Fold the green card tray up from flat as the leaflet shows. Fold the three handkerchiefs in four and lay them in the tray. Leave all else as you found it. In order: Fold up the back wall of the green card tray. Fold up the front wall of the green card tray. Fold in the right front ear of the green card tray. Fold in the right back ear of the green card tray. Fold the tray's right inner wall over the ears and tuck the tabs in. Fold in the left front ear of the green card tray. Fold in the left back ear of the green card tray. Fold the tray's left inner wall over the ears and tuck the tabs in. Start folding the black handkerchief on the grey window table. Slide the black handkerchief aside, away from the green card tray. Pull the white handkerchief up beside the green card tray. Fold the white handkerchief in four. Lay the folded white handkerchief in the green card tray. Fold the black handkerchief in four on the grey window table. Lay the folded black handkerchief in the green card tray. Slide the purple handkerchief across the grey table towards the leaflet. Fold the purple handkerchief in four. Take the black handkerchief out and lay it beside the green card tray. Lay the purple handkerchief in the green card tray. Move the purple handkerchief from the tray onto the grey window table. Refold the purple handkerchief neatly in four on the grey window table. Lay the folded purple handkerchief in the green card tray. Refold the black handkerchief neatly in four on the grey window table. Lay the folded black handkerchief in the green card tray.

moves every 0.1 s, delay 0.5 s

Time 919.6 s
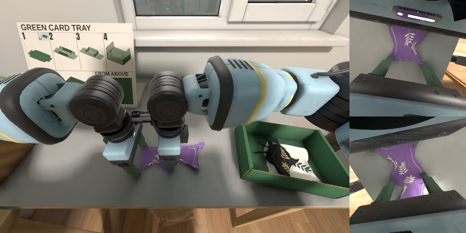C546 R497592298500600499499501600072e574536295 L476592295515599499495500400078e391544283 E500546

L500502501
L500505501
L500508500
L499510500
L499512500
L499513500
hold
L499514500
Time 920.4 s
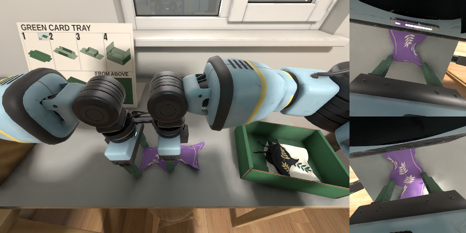C546 R497592298500600499499501600072e574536295 L476593295515599499494500400078e392544284 E500546

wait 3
R501514498 L498514501
R502514497 L497514501498499500503
L495514501
L494514501
L493514501499499502500
L492514501
L491515501498499502500
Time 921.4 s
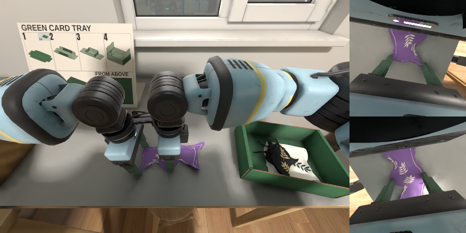C545 R496592298500600499499501600072e573536295 L476593295516599500494501400078e391545284 E500546

R501515498 L491515501
L492514501
L492514501
hold
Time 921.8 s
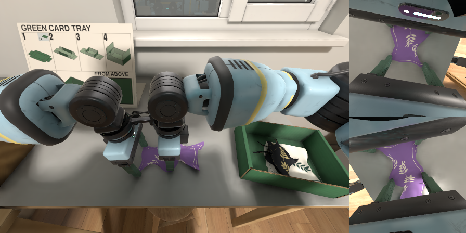C545 R496592298499600499499501600072e573536295 L476593296517599500496501400081e390545283 E500546

hold
hold
L493515501499499502503
L491515501
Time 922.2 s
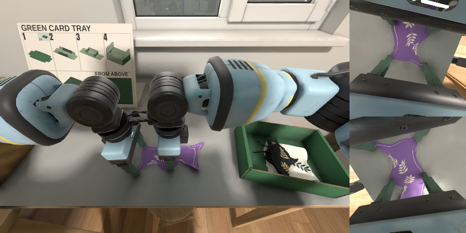C545 R496592298499600499499501600072e573536295 L475593296518598500497501400081e389545283 E500546

L489515500498500503500
R501515499 L488515501499500504500
L487516501499499504503
L486516501499499504500
L487516501
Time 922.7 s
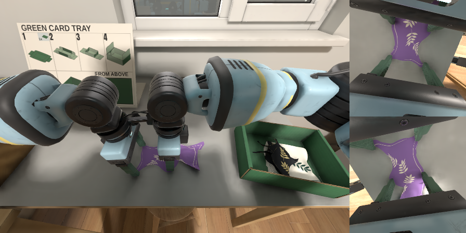C545 R496592298499600499499501600072e573536295 L474593296518598500497501400083e388545282 E500546

L488516501499499504500
L488516501
hold
hold
